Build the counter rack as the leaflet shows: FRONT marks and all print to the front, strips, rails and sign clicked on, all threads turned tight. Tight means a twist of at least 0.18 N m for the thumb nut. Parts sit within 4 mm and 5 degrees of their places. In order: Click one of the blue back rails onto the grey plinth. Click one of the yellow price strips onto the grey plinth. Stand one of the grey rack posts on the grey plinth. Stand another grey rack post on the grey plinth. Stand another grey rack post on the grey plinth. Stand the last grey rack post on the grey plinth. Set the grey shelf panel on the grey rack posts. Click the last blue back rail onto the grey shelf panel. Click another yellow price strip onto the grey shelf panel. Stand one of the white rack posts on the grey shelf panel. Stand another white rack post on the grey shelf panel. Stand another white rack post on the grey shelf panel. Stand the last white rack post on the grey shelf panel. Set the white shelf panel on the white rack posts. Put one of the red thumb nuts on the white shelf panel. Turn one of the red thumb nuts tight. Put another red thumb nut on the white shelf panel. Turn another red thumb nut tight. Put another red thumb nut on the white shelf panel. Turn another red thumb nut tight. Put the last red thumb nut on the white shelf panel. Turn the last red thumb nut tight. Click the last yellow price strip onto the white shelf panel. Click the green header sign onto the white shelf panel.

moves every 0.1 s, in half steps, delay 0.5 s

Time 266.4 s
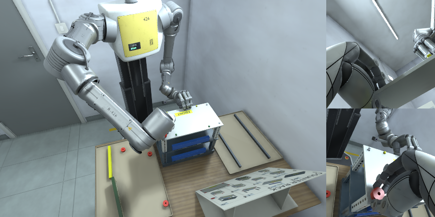C545 R494646363500600500524500597019t516532634i526567635m507567635r489547560e423560371 L522648403528509404497600509025t511498633i522458620m505457616r489458614e498670541

R501500502500506500500t498518494m500492497e501494502 Lr500505499
R499498502500518500500t498519494i499491497 Lr500504498
R497496503500540500500t498519494 Lr499503496
R496496501500568500500t498519494 Lr499502495
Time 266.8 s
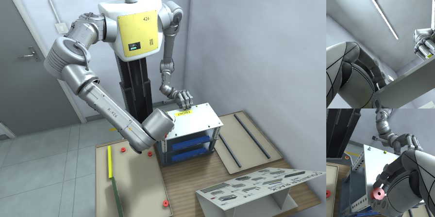C545 R494647363500600500524500597018t516532634i526567635m507566635r489547560e423560371 L522648403528509404497600509025t511498633i522458620m505457616r489458615e498670541

R499496502500586500500t498519494 Lr499500496
R497496503499594498500t498519494 Lr500500496
R499496502499596498500t498519494 Lr500501496
R499498504499594498500t498519494 Lr500502498
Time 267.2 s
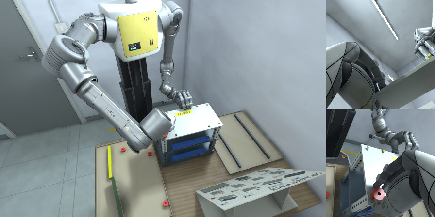C545 R494647363500600500532500595018t516532634i526566635m507567635r489547560e422559371 L522648403528509404497600509025t511498633i522458620m505457616r489459617e498671541

R499498504499594498500t498519494 Lr501503500
R502496506500594500500t498519494 Lr501504502
R501496504500574500500t498519494 Lr501505501
R501498504498538499500t498519494 Lr501504501
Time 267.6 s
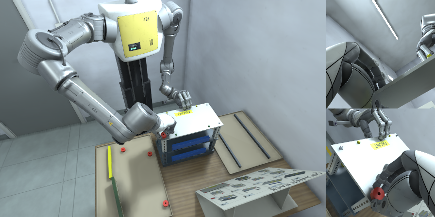C545 R493646363500600500581500559018t516532634i526566635m507567635r489547560e407554371 L522648403528509404497600509025t511498633i522458620m505456616r488458613e498671541

Rt498519494 Lr500504499
R499498502500502500500t498519494m499491496 Lr500503497
Rt498519494 Lr500502495
Rt498519494 Lr499500496
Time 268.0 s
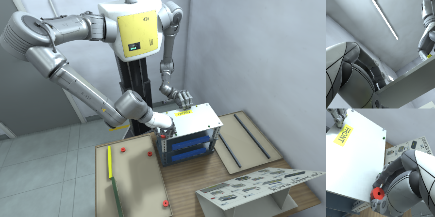C545 R493646363500600500600500496018t516532634i526566635m507567635r489547560e401544374 L521648403528509404497600509025t511498633i522458620m505457616r489459615e498671541

Rt498519494
Rt498519494 Lr499501496
R502496506t498519494 Lr500502497
Rt498519494
